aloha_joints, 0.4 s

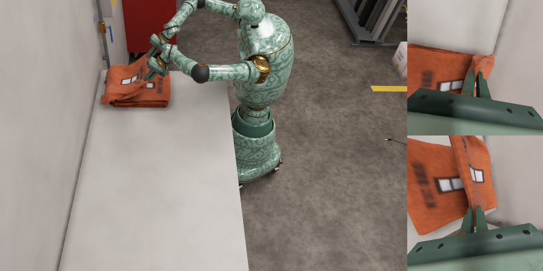R joints 108 28 -102 92 -133 61 -35, 656 -66 194, 62 26 -74, 76 1 65, 6. L joints 113 24 -109 91 86 -85 15, 652 134 191, 62 15 -77, 78 2 63, 7. Torso joints 275. Base. Camera 450 1759 1563, -5 -66 -75, -100 2 5
[1.980, 0.418, -1.901, 1.595, 1.499, -1.490, 0.254, 0.06, 1.883, 0.484, -1.777, 1.605, -2.329, 1.060, -0.617, 0.06, 0.275, 0.000, 0.000, 0.000]

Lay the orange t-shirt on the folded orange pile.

[1.959, 0.443, -1.931, 1.704, 1.451, -1.509, 0.361, 0.06, 1.866, 0.516, -1.819, 1.710, -2.416, 1.058, -0.505, 0.05, 0.274, 0.000, 0.000, 0.000]
